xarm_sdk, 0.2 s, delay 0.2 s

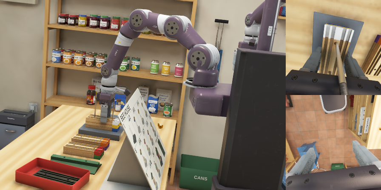R 345 -58 357, 0 0 -100, 0 100 0, 94. L 270 563 77, -1 1 -100, -99 16 1, 57. Base. Camera -1407 432 611, 97 -2 -24, 1 -99 10
right.set_servo_cartesian([345.4, -58.2, 356.6, -179.9, -0.1, -180.0])
right.set_gripper_position(850)
left.set_servo_cartesian([269.8, 562.7, 77.1, 179.7, 0.3, -99.3])
left.set_gripper_position(518)
base.move(0.0, 0.0, 0.0)

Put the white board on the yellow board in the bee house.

right.set_servo_cartesian([345.3, -58.4, 356.6, -180.0, 0.0, -180.0])
left.set_servo_cartesian([269.6, 562.4, 77.0, 179.7, 0.3, -99.3])
left.set_gripper_position(654)
base.move(0.0, 0.1, 0.0)
